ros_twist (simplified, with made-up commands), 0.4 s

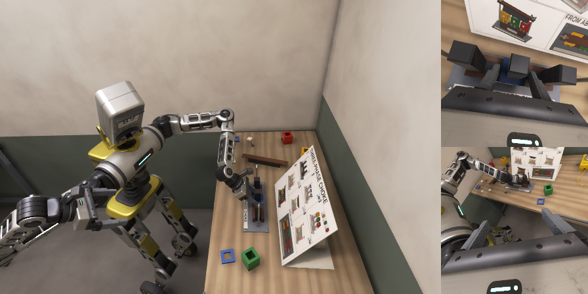R 246 -263 395, 38 72 -58, 83 -54 -13, 110. L 529 186 59, 61 24 -76, 36 -93 0, 61. Base. Camera 779 -536 988, -38 68 -63, 90 43 -8

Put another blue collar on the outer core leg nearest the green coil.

right_twist: {linear: {x: 0.000, y: 0.000, z: 0.000}, angular: {x: 0.00, y: 0.00, z: 0.00}}
right_gripper: {position: 0.110}
left_twist: {linear: {x: -0.078, y: -0.098, z: 0.082}, angular: {x: -0.02, y: 0.01, z: -0.39}}
left_gripper: {position: 0.078}
cmd_vel: {linear: {x: 0.000, y: 0.000}, angular: {z: 0.000}}
